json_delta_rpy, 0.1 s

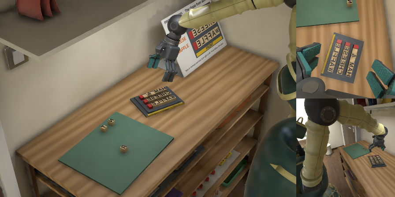R 712 -248 153, 18 33 -93, 88 -48 0, 112. Base. Camera -11 1078 1150, 41 -69 -60, -86 -51 0

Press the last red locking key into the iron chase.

{"done": true}
